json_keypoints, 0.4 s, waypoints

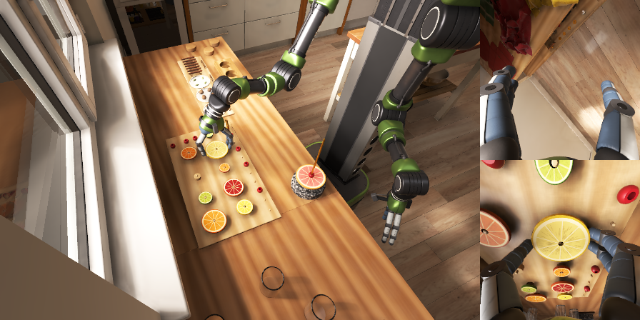R 686 -74 872, 2 17 -98, -99 13 0, 83, tips 0 -50 145, 12 49 146, -12 50 146. L 289 477 717, 31 34 -89, -76 -47 -45, 126, tips 0 75 145, 12 -74 147, -12 -74 147. Base. Camera 956 525 1640, -33 -52 -79, -84 54 0
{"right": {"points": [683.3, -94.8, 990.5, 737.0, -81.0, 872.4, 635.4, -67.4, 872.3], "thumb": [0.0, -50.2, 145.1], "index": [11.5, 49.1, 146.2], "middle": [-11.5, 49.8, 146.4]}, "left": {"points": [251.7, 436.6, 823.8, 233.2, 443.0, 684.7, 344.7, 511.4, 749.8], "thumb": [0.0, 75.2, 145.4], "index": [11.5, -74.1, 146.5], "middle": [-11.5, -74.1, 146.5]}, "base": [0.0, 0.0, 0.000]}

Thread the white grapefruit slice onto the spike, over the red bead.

{"right": {"points": [661.3, -57.5, 1058.7, 705.9, -38.8, 940.6, 618.7, -34.9, 940.5], "thumb": [0.0, -45.5, 145.3], "index": [11.5, 44.3, 146.2], "middle": [-11.5, 45.9, 146.4]}}
